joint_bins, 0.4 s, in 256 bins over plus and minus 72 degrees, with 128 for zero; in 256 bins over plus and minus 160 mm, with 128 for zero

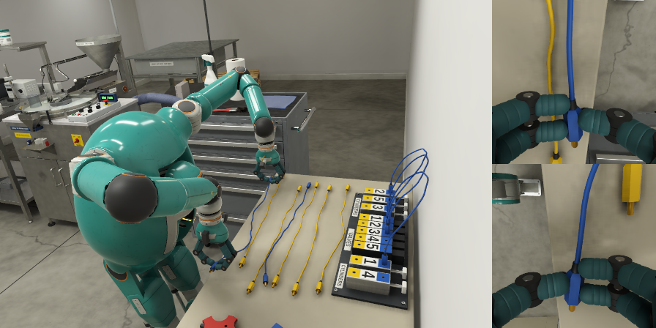R joints 107 60 -103 135 84 -68 95, 310 -157 35, 1 -8 -100, 100 3 0, 6, tips 0 -12 129, 12 11 130, -12 11 130. L joints 81 99 -88 138 81 -69 60, 301 348 34, 1 8 -100, -100 -2 -1, 6, tips 0 11 129, 12 -11 130, -12 -12 130. Torso joints 468. Base. Camera 762 -878 737, -37 82 -43, 92 37 -10

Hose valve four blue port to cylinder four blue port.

126 141 134 120 142 137 113 0 128 128 128 128 128 128 128 128 128 129 135 132 124 135 140 127 0 128 128 128 128 128 128 128 128 128 128 128 128 128
